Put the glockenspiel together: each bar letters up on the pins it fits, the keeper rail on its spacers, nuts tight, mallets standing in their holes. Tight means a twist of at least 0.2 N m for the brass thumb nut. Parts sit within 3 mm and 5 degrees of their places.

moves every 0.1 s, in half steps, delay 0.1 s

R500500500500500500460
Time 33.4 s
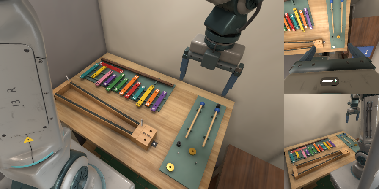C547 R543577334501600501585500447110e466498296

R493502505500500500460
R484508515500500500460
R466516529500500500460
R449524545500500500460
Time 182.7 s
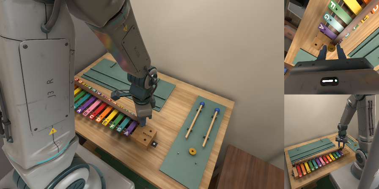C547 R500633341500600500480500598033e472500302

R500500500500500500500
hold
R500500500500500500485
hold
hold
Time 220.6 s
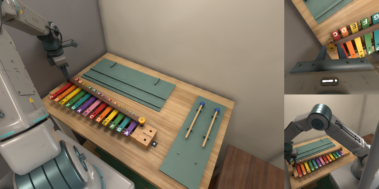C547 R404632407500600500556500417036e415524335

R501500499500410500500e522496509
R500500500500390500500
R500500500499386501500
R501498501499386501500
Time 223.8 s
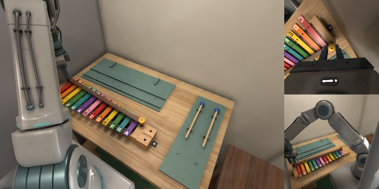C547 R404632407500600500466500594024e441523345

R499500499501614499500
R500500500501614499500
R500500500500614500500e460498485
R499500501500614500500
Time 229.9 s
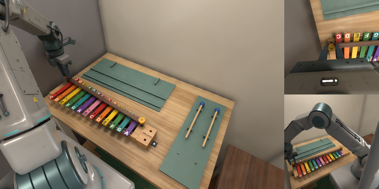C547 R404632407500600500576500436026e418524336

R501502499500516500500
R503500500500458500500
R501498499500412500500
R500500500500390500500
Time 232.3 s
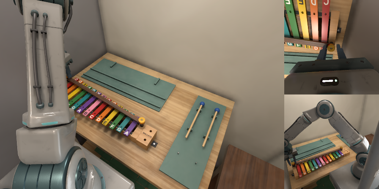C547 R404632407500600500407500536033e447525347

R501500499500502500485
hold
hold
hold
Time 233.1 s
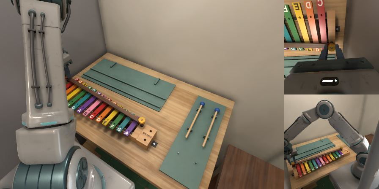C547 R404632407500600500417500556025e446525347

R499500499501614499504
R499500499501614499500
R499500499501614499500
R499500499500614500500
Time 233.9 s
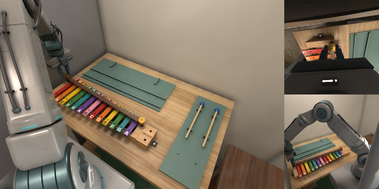C547 R404632407500600500565500576024e433522342

R499502501501614499500
R499502501500614500500
R499502501501614499500
R500502500501614499500
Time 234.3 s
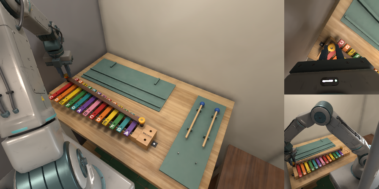C547 R404632407500600500600500503024e425523339

R500502500501614499500
R501502501501612499500
R501502501501604499510e460510488
R501502501500566500509
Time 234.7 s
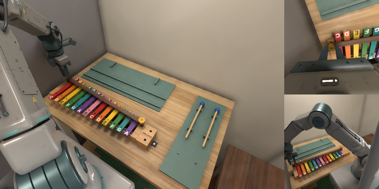C547 R404632407500600500570500429025e418524336

R500500500500526500500
hold
R501500499500492500500
R500500500500452500500
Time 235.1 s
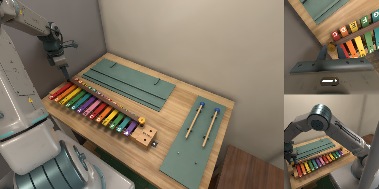C547 R404632407500600500554500416033e415525335

R500500500500410500500
R500498500500390500500
R500500500500388500500
R500500500499388501500
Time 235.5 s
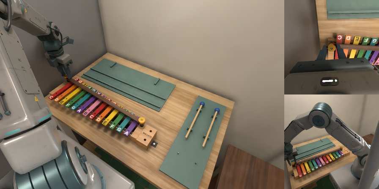C547 R404632407500600500594500466033e420523337

R501500499499386501500
R500498500500386500500
R500498500500388500500e527498508
R500500500499388501500
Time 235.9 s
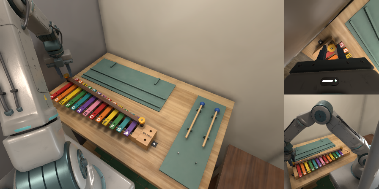C547 R404632407500600500588499547033e427523340

R500500500499388501500
R500500500500388500500
R500500500500388500500
R501500499499386501500
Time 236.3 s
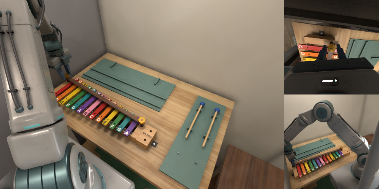C547 R404633407501600500525500597033e434523342

R500500500499386501500
R500500500500388500500
R500500500500388500500e528506511
R500500500499388501500
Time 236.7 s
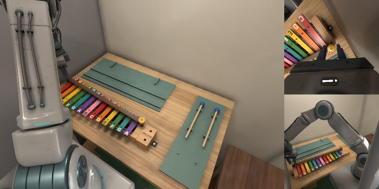C547 R404633407501600500444500583033e442524345

R500498500499396501500
R500498500501434501500
R500500500501476501500
R500500500500496500500
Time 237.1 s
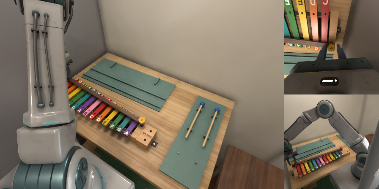C547 R404632407500600501407500536033e448525347

R500500500500500500484
R501500499
hold
hold
R499500499499508501500
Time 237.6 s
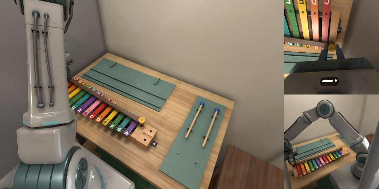C547 R404632407501600501407500536026e448525347

R499500499500548500500
R499500499500590500500
R499500499500608500500
R499500499500612500500
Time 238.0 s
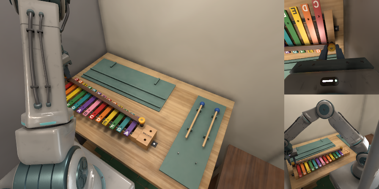C547 R404632407500600500424500565026e445525346

R500500500501614499500
R500500500501614499500e458494484
R500500500500612500500
R500502500500612500500
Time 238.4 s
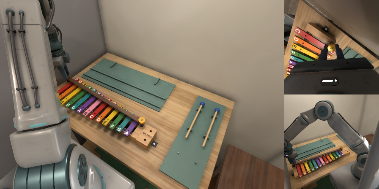C547 R404632407500600500497500600026e438523343

R500502500501614499500
R500502500501614499500
R500502500501612499500
R500502500501612499500
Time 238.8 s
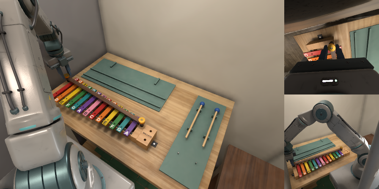C547 R404632407500600500572500569026e431522341

R500502500500614500500
R500502500499614499500
R500502500500612497500e458506487
R500502500501612499500
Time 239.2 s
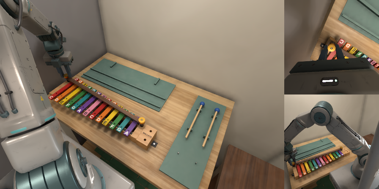C547 R404632407500600500600500492026e424523338

R500502500501612499500
R500502500501606499510
R500502500500568500507
hold
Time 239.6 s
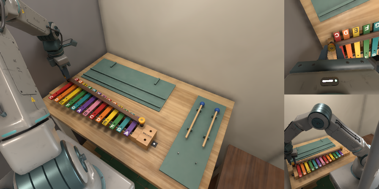C547 R404632407500600500563500422031e416524335

hold
R503498500500492500500
R500498500500454500500
R500500500500410500500
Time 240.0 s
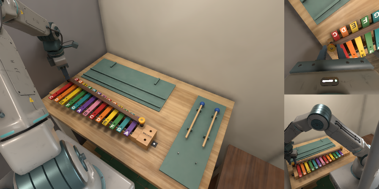C547 R404633407500600500556500417033e415525335

R500500500500390500500e527494508
R500500500500388500500
R500500500500388500500
R503498500499386501500
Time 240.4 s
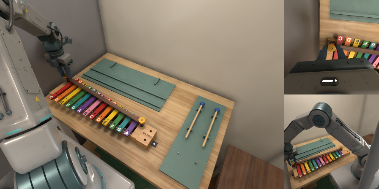C547 R404633407500600500597500475033e421523337

R501498499499386501500
R500498500500388500500
R499500499500388500500
R500500500499388501500
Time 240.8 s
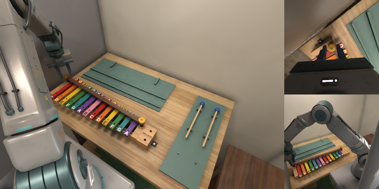C547 R404633407500600500583500556033e429522340

R500500500499388501500e529502513
R500500500500386500500
R499500499500386500500
R500500500499388501500
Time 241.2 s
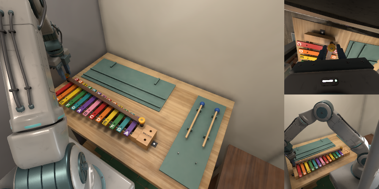C547 R404633407500600500514500599033e436523343

R501500501499388501500
R500500500500388500500
R500500500500388500500
R500498500499394501500
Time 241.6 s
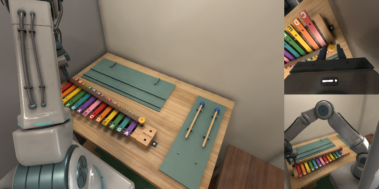C547 R404633407501600500436500577033e443524346

R500498500500434503500
R500500500501476501500
hold
hold
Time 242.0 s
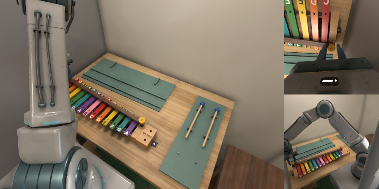C547 R404633407500600500407500536033e448526348

R501500499500502500485
hold
R500500500
hold
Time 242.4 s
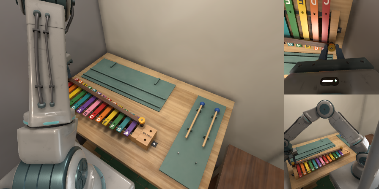C547 R404633407500600501407500536026e448526348

R499500501500508500500
R500500500500546500492e480494493
R500500500500588500500
R499500499500608500500
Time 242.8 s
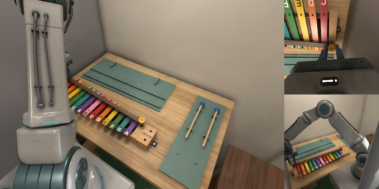C547 R404633407500600500413500549025e447525347

R499500499500612500504
R499500499500614500500
R499500499501614499500
R499500499500612497500
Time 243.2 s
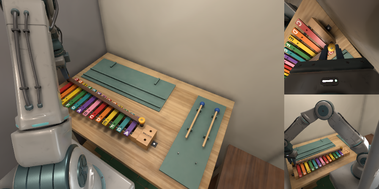C547 R404633407500600500476500597024e440523344

R499500499499612499500
R499500501500612500500
R499500501500614500500e460500485
R499500501501614499500
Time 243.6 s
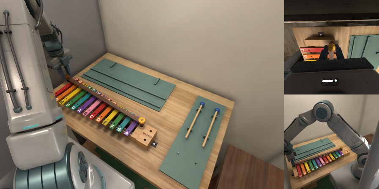C547 R404633407500600500556500583024e433523342

R499502501501612499500
R499502501501612499500
R499502501501614499500
R500502500501614499500
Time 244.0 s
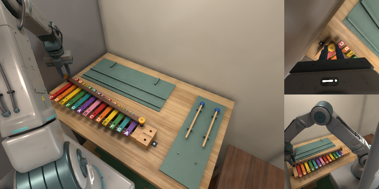C547 R404633407500600500599500514024e425523339

R500502500501612499500
R501502501501612499500
R501502501501606499510
R501502501501568499509
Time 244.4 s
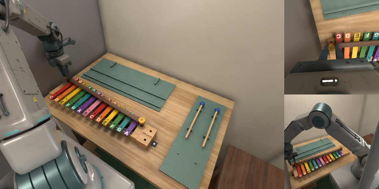C547 R404633407500600500577500436024e418524336

hold
hold
R501498499500492500500
R500498500500454500500
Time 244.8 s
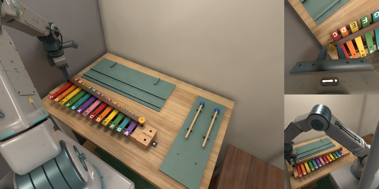C547 R404633407500600501554500416033e415525335

R500500500499412501500
R500500500499390501500e528494511
R500500500500386500500
R499500499500386500500
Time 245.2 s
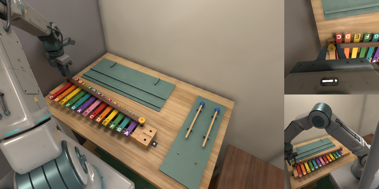C547 R404633407500600500590500456033e420524337

R501498499499388501500
R501498501499388501500
R500498500500386500500
R500500500500386500500
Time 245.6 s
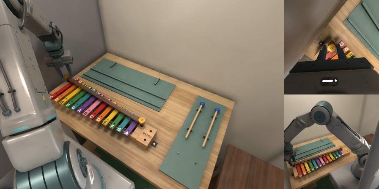C547 R404633407500600500593500537033e427523340

R500500500499388501500
R500500500499388501500
R500500500500388500500
R501500499500388500500e527504508
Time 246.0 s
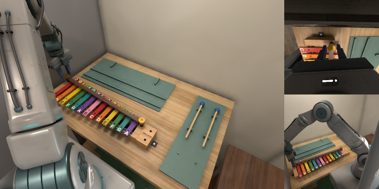C547 R404633407500600500534500594033e435523343

R500500500499388501500
R500500500499388501500
R500498500501386501500
R501500499500386500500
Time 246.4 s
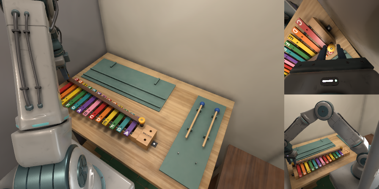C547 R404633407500600500454500589033e441524345

R500500500499396501500
R500500500499434501500
hold
hold
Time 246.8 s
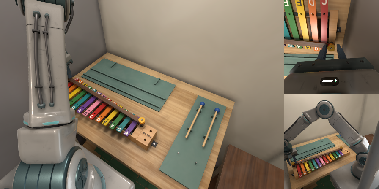C547 R404633407500600500407500537033e448526348

R500500500500500500484
hold
hold
hold
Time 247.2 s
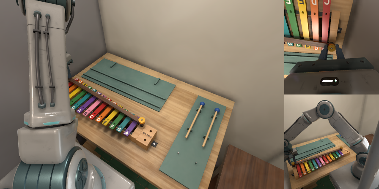C547 R404633407500600500407500536026e448526348

R499500501500508500500
R499500501500548500500
R499500501500590500500
R500500500501610499500e461486484
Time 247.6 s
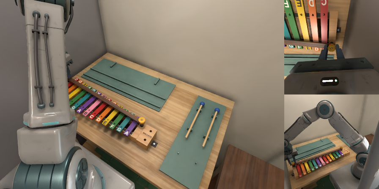C547 R404633407500600500413500549026e447526347

R500500500501614499500
R500500500501614499500
R500500500501612499500
R500500500501612499500
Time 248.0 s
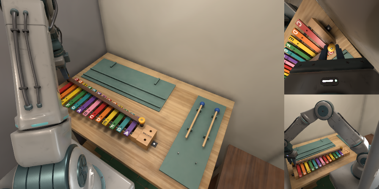C547 R404633407500600500476500597026e439523344

R500500500501612499500
R500500500501614499500
R500500500501614499500
R500500500501612499500
